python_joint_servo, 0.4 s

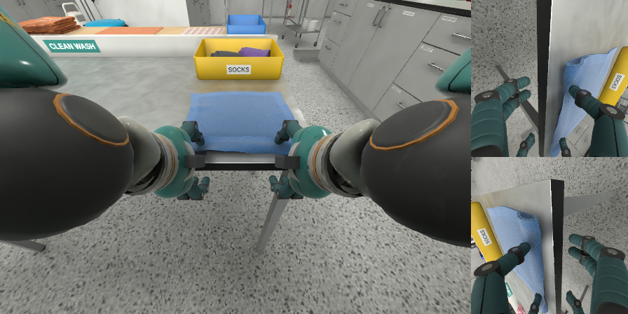R joints 91 36 -122 126 14 -77 -42, 395 -86 797, 67 10 -74, -74 0 -67, 60, tips 0 -39 145, 12 38 146, -12 38 147. L joints 93 32 -122 125 17 -75 -39, 394 70 795, 65 -11 -75, 76 1 65, 61, tips 0 40 146, 12 -38 147, -12 -38 147. Torso joints 483. Base. Head 0 48. Camera 187 0 1036, 67 0 -74, 0 -100 0
right.servo_j([1.584, 0.620, -2.123, 2.205, 0.242, -1.347, -0.732])
right.gripper.move(0.060)
right.move_thumb(0.000, -0.039, 0.145)
right.move_index(0.012, 0.038, 0.146)
right.move_middle(-0.012, 0.038, 0.147)
left.servo_j([1.632, 0.560, -2.137, 2.179, 0.302, -1.314, -0.689])
left.gripper.move(0.061)
left.move_thumb(0.000, 0.040, 0.146)
left.move_index(0.012, -0.038, 0.147)
left.move_middle(-0.012, -0.038, 0.147)
torso.move(0.483)
base.move(0.000, 0.000, 0.000)
head.move(0.000, 0.836)

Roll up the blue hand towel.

right.servo_j([1.568, 0.605, -2.129, 2.231, 0.212, -1.407, -0.715])
right.gripper.move(0.050)
right.move_thumb(0.000, -0.034, 0.145)
right.move_index(0.012, 0.033, 0.146)
right.move_middle(-0.012, 0.033, 0.147)
left.servo_j([1.617, 0.545, -2.143, 2.206, 0.275, -1.375, -0.669])
left.gripper.move(0.050)
left.move_thumb(0.000, 0.035, 0.146)
left.move_index(0.012, -0.033, 0.147)
left.move_middle(-0.012, -0.033, 0.147)
head.move(-0.001, 0.836)
